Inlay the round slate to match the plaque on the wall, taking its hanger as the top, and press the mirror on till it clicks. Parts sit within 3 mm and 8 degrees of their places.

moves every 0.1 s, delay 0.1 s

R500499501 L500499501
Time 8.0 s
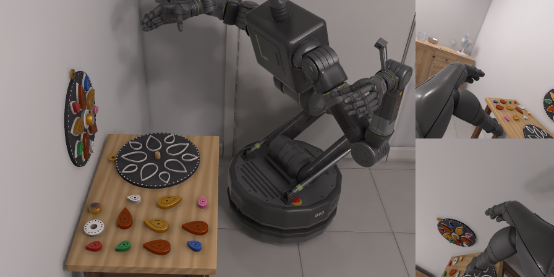C538 R465659600481520404402489517096t515488623i521606624m504606625r487607622l472604602e461673707 L590672513406530483496539592096t515512623i521394624m504394625r487393622l472396602e635746552

R501497502 L501497502
R502492502e501499499 L502493502e502495502
R503486503499500501500e502496499 L502487502499500501500e503490505
R503481503e505491501 L502483502e503485506
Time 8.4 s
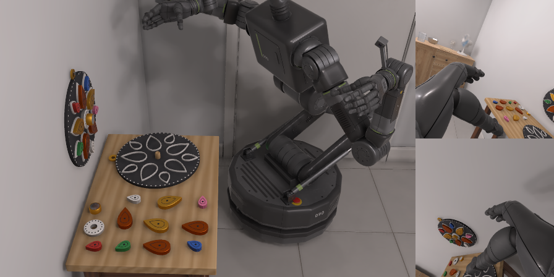C538 R465656600481520404402489517096t515488623i521606624m504606625r487607622l472604602e462673707 L590670513406529483496539592096t515512623i521394624m504394625r487393622l472396602e635745552

R502479502e506488501 L502480503e504481506
R501475502e507484502 L501476502e505477504
R500473502500500500500e508482502 L501473501e506474501
R500475501e508481502 L500474501e505475501
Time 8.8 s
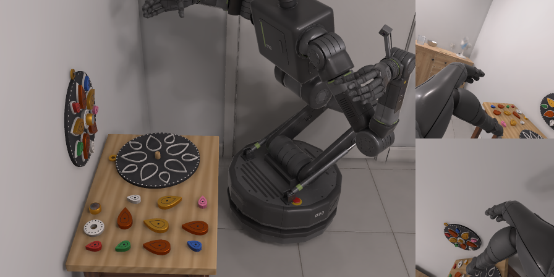C538 R466646601481519404402488517096t515488623i521606624m504606625r487607622l472604602e464667707 L591661513406529483495539592096t515512623i521394624m504394625r487393622l472396602e637737553

R500478501e508481503 L500476501e504478504
R500479501e508482503 L500478502e503479505
R500478502e508481503 L500477502e503479504
R500479502e507481503 L500478502e502479504
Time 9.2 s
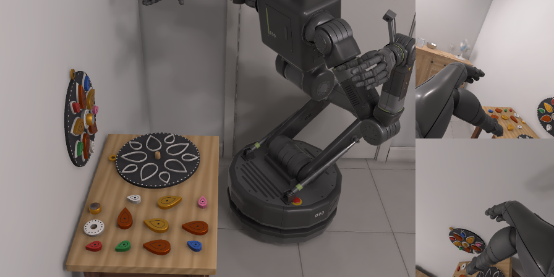C538 R466636601481519404402488517096t515488623i521606624m504606625r487607622l472604602e468659708 L591650514406529483495539592096t515512623i521394624m504394625r487393622l472396602e639726554

R499478501e507480503 L500477501e502479503
R499479501e507481503 L499479501e502480504
R499480501e507481502 L499479501e503479504
R499479501e506481502 L499478501e503479503
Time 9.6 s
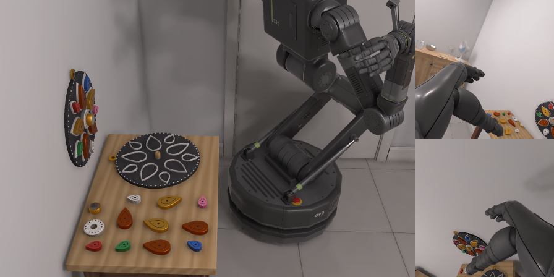C538 R466627601481519404402488517096t515488623i521606624m504606625r487607622l472604602e471650710 L591641514406529483495539592096t515512623i521394624m504394625r487393622l472396602e640716556

R499479501e506481502 L499478501e502479502
R499480501e506482501 L499479501e501480502
R499480501e505482501 L499479501e502479502
R499481501e505483501 L499480501e502480503
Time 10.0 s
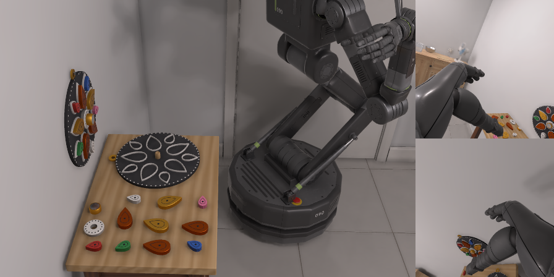C538 R466618601481519404402488517096t515488623i521606624m504606625r487607622l472604602e474642710 L591632513406529483495539592096t515512623i521394624m504394625r487393622l472396602e641707557

R499481501e505483501 L499480501e501480502
R498482501e504483501 L499480500e501480502
R498480501e504483500 L498479500e501479501
R499482500e504484500 L499480501e501480502
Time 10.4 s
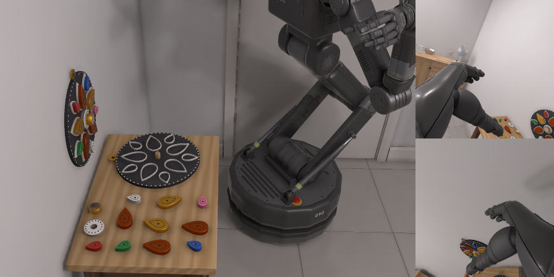C538 R466610601481519404402488517096t515488623i521606624m504606625r487607622l472604602e476634711 L590624513406529483495539592096t515512623i521394624m504394625r487393622l472396602e642698558

R499481500e504483499 L499479501e501479501
R498482501500500499500e503484500 L498480501e500480501
R498481501e503485499 L498480501e500480500
R498483501e503487499 L499482501500500499500e500482501
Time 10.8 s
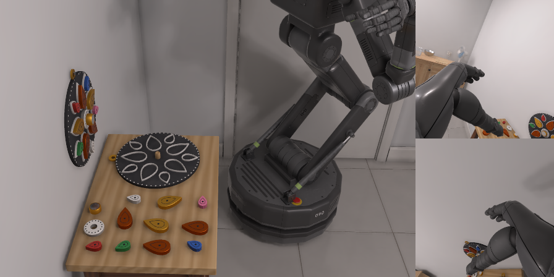C538 R465601600481519404402489517096t515488623i521606624m504606625r487607622l472604602e477627711 L590615513406529483495539592096t515512623i521394624m504394625r487393622l472396602e642689558

R498486501e503488500 L499485501e499484505
R498491501e502493500 L499490501e498489506
Re501499498 L498495501e499495503
Le500499500
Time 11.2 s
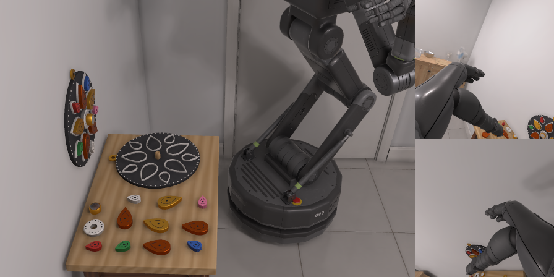C538 R465596600481519404402489517096t515488623i521606624m504606625r487607622l472604602e478622711 L590610513406530483496539592096t515512623i521394624m504394625r487393622l472396602e642683560

hold
R500498501500500500500
hold
hold
Lm500503500
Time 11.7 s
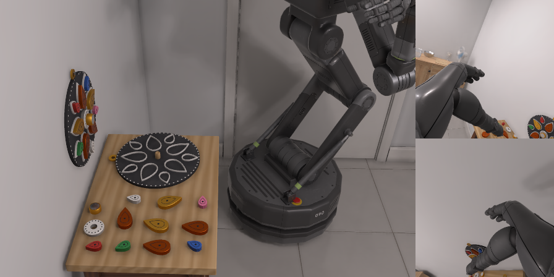C538 R465597600481519404402489517096t515488623i521606624m504606625r487607622l472604602e479623710 L590610513406530483496539592096t515512623i521394624m504394625r487393622l472396602e642683560

Li498500500m500520498r500513502l500503502
Li496500500m500547483r501546492l502524507
Li495500500m502556459r502561468l506556494
Lm502540454r502550450l507561465
Li498500500m502516467r501520456l504538454
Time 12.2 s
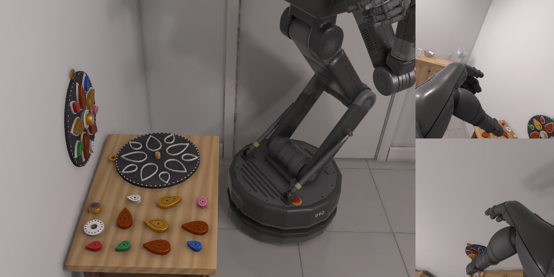C538 R465597600481519404402489517096t515488623i521606624m504606625r487607622l472604602e479623710 L590610513406530483496539592079t515512623i517394624m504441608r488438613l474424609e642683560

Lr501504475l501510464
Lm500500496l500500488
Lt500499500i500501500r501501496l501499495
L498508499496504495500t500494501i500507501
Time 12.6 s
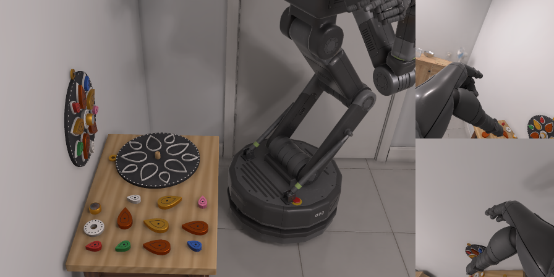C538 R465597600481519404402489517096t515488623i521606624m504606625r487607622l472604602e479623710 L590610513406530483496539592072t515512623i516395624m506457575r490459568l478462562e642683560

L496521497490509489500t500488501i500511501
R499499501 L493535495483515481500t500485501i500514501
L491546493477521474500t500491501i500508501m500500499r500500499l500500499
L490552492474523471500t500499500i500502500r499500500
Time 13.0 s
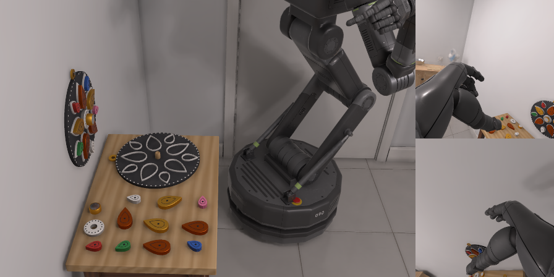C538 R465597600481519404402489517096t515488623i521606624m504606625r487607622l472604602e479623710 L588620512410543490515551585055t515501624i516406625m506456575r490460566l479461560e643685564

L489555492474523471500t499497500i499502500
L488555493473524471500t500485500i500514500m500500499r500500499l500500499e509494498
L488554494473524471500t500501500i499500500r501500500e508491494
L488554495473523470500t500501500i500498500m500500501l501500500
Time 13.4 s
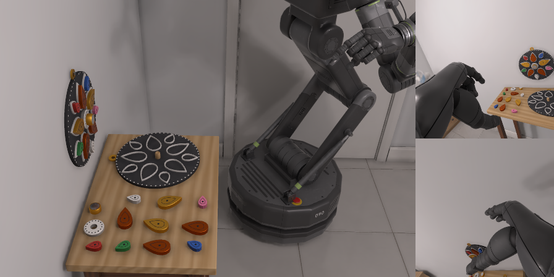C538 R465596600481519404402489517096t515488623i521606624m504606625r487607622l472604602e479623710 L585645508434575495564560548044t515494625i515413626m506456574r490460566l478461559e648684566

L488555496473523470500r500500501
L488556495473524471500l500500501
L489556495474524471500
L491547497478520475500
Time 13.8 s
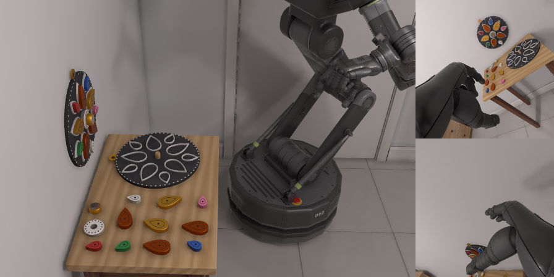C538 R465596600481519404402489517096t515488623i521606624m504606625r487607622l472604602e479623711 L581671505468592479595532499046t515495625i515411626m506456574r490460566l479461559e653679563

L493536498483515482500
L496520500489509490500
L498506501
L499499501
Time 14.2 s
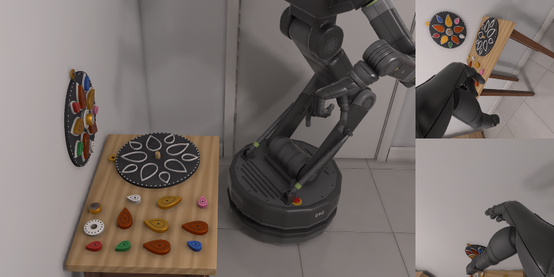C538 R465597600481520404402489517096t515488623i521606624m504606625r487607622l472604602e479623711 L579687503488591460596501472046t515495625i515411626m506456575r490460566l478461560e656675561

hold
hold
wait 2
L499497501
hold
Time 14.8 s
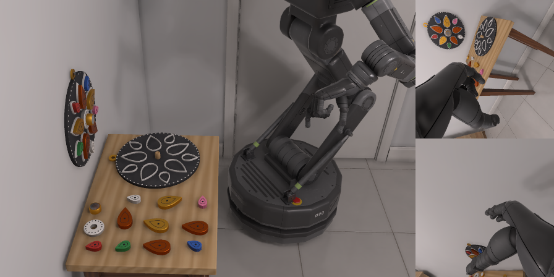C538 R465596600481519404402489517096t515488623i521606624m504606625r487607622l472604602e479623710 L579687503488591460596500472046t515495625i515411626m506456575r490460566l478461560e656675561

hold
hold
B500501499
B501506492
B502514482
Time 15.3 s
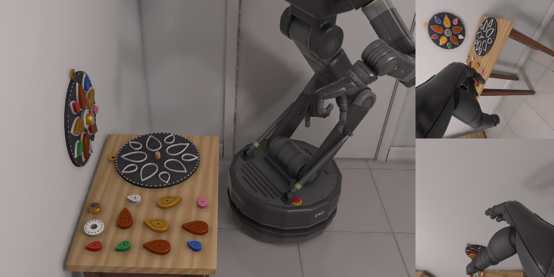C538 R465596600481519404402489517096t515488623i521606624m504606625r487607622l472604602e479623710 L578687503487591460596501471046t515495625i515411626m506456575r490460566l478461560e656675561

B503523470
B504532459
L501501497 B505539449
B506545441
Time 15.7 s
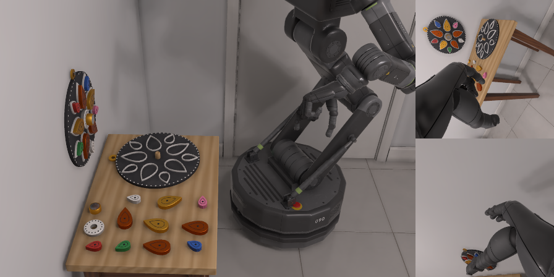C538 R463596603473519406404489525096t515488623i521606624m504606625r487607622l472604602e487623711 L568687497484590460593500463046t515495625i515411626m506456575r490460566l478461560e650675547

B508550434
B509553429
B509556426
B510558423
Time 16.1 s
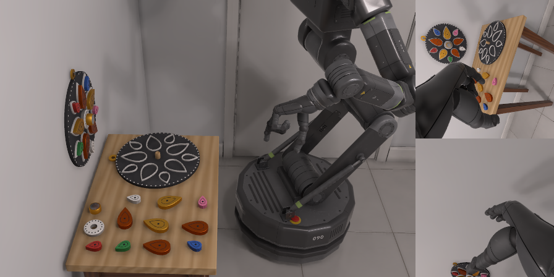C538 R463596607455519413411489543096t515488623i521606624m504606625r487607622l472604602e506623710 L545687483477591465584501446046t515495625i515411626m506456575r490460566l478461560e634675517

B510558423
B510557425
B509555428
B508549434
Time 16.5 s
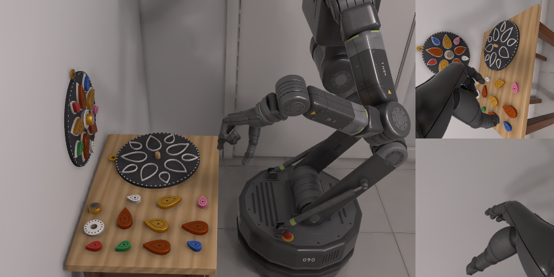C538 R462596614436519426423489563096t515488623i521606624m504606625r487607622l472604602e528623703 L512687473469591471569501428046t515495625i515411626m506456575r490460566l478461560e608675485

B507544441
B506538449
B504532458
B503524469
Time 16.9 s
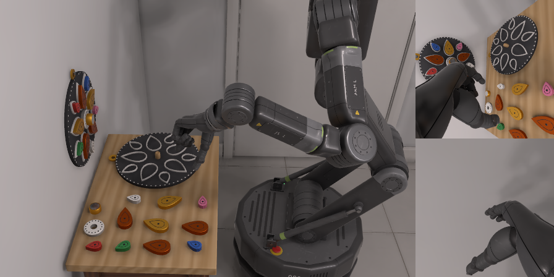C538 R462596619423519439436489576096t515488623i521606624m504606625r487607622l472604602e544623695 L486687471464591477555501416046t515495625i515411626m506456575r490460566l478461560e582675466

B502515481
B500506492
hold
hold
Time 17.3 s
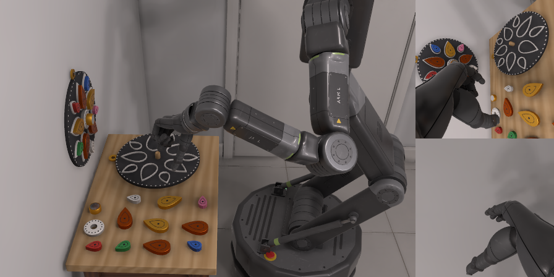C538 R462597620420520444441489580096t515488623i521606624m504606625r487607622l472604602e550623691 L476687471463591480549501413046t515495625i515411626m506456575r490460566l478461560e572675460

hold
hold
hold
hold
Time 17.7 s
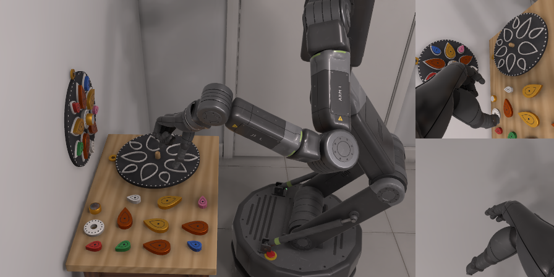C538 R463596621420519444441489580096t515488623i521606624m504606625r487607622l472604602e549623690 L477687472463591480549500413046t515495625i515411626m506456575r490460566l478461560e572675460

hold
hold
hold
L490507497500499500500
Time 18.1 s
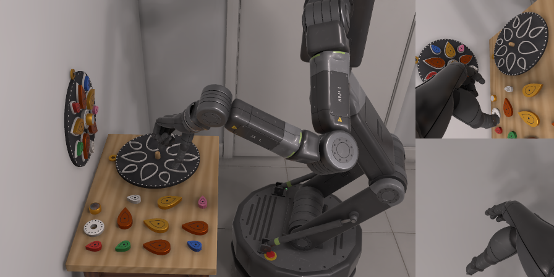C538 R463596621420519444441489580096t515488623i521606624m504606625r487607622l472604602e549623690 L477687472463591480549501413046t515495625i515411626m506456575r490460566l478461560e572675460

L478516492500498500500
L466524488500496500500
L459529486499495501500
L456532485499495501500
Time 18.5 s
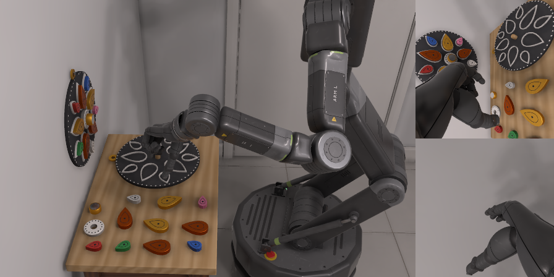C538 R463596621420519444441489580096t515488623i521606624m504606625r487607622l472604602e549623690 L468694468464591479552501415046t515495625i515411626m506456575r490460566l478461560e567675460

L455532485499495501500
L455532485499495501500
L455532485499495501500
L456531485499495501500
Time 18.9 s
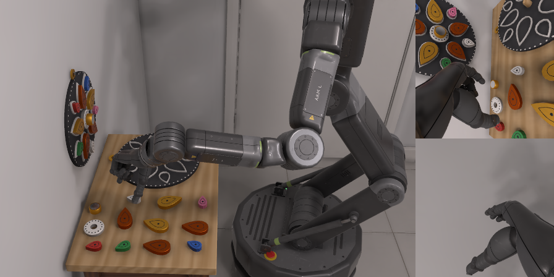C538 R462596621420520444441489580096t515488623i521606624m504606625r487607622l472604602e549623690 L448708461465591475558500419046t515495625i515411626m506456575r490460566l478461560e551674463

L457529485499496502500
L465524488499497502500
L476518493500497501500
L488509497
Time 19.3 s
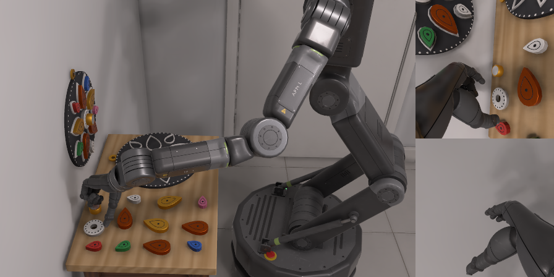C538 R462597621420520444441489580096t515488623i521606624m504606625r487607622l472604602e549623690 L430722454466590473563500422046t515495625i515411626m506456575r490460566l478461560e532671471

hold
hold
hold
hold
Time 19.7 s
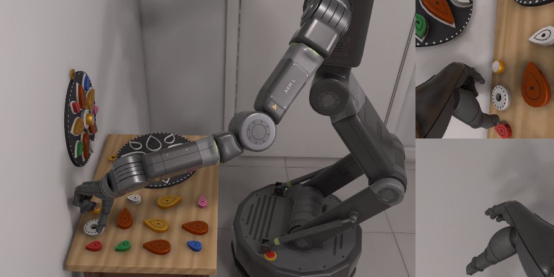C538 R462597621420519444441489580096t515488623i521606624m504606625r487607622l472604602e549623690 L427724453466590472564500423046t515495625i515411626m506456575r490460566l478461560e528670474

hold
L501508501
L503516501
L503517501
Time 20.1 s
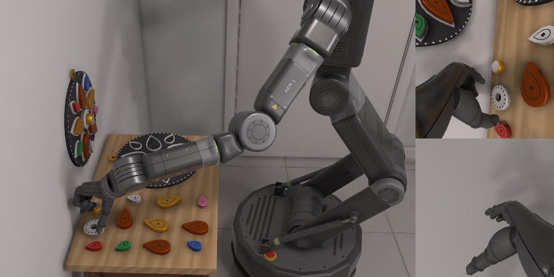C538 R462597621420520444441489580096t515488623i521606624m504606625r487607622l472604602e549623690 L427726453466590472564500423046t515495625i515411626m506456575r490460566l478461560e527670474

L502511500
L501506501
hold
L501502500t501499500i500501500
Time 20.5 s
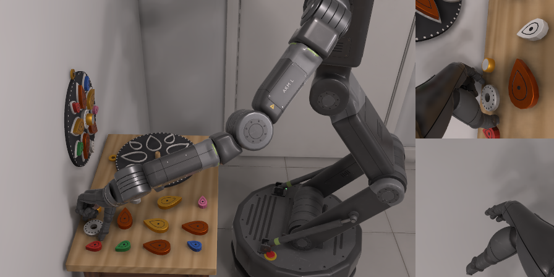C538 R462597621420519444441489580096t515488623i521606624m504606625r487607622l472604602e549623690 L428731454466590472564500423047t514495625i515411626m506456575r490460566l478461560e526670476

Lt502490500i501510500m500500498r500499498l501500498
Lt502481499i502518499m500500497r500500497
Lt502478499i502521499l501500497
Lt502486499i501513499m500500497r500500497
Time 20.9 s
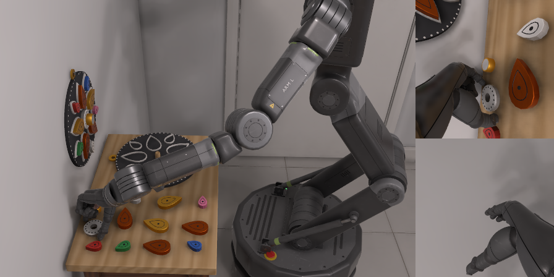C538 R462597621420519444441489580096t515488623i521606624m504606625r487607622l472604602e549623690 L427731453466590472564500423037t514489625i515418626m506456573r490460565l479461558e525670476

Lt501492499i500508499m500500497r500500497l501500497
Lt501496499i500505499m500500497r500500497
Lt502496500m500500497r500500497l500500498
L502501500m501500497r500499498l500499498
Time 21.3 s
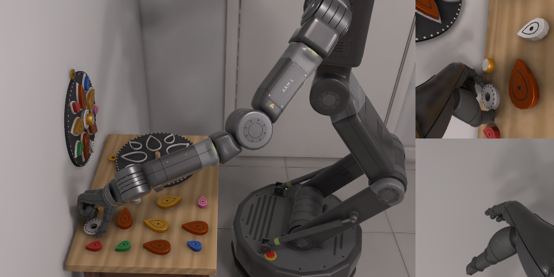C538 R462597621420519444441489580096t515488623i521606624m504606625r487607622l472604602e549623690 L427731454466590472564501423030t513484624i515422625m506456569r490460561l479461555e525670476

L502497500
L502491500
L501481501r499498499l500499500
L501473503t500494499i501507500
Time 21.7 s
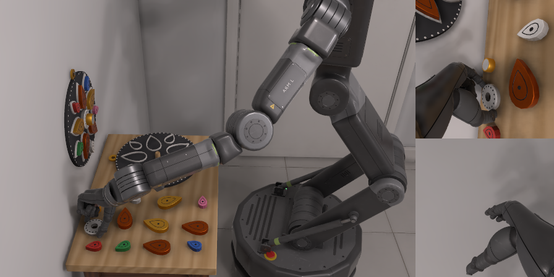C538 R462597621420520444441489580096t515488623i521606624m504606625r487607622l472604602e549623690 L428730453466590472564500423031t515485625i515422625m507456566r491459559l479460553e526670476

L507470514500504500500
L514470526500508500500
L521478539500511500500
L526487549500514500500
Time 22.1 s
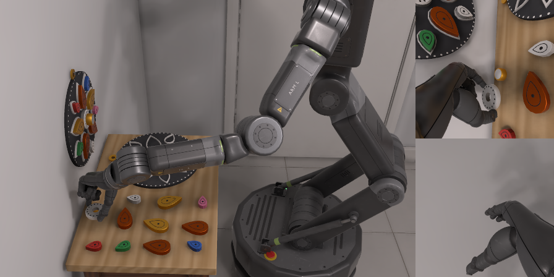C538 R462597621420519444441489580096t515488623i521606624m504606625r487607622l472604602e549623690 L430719459465590474560500420031t515485624i515422625m507456566r490458559l479459553e533672471

L528492554500516500500e524515500
L527494553500516500500e519514503
L528497554501516500500
L528499553501516500500
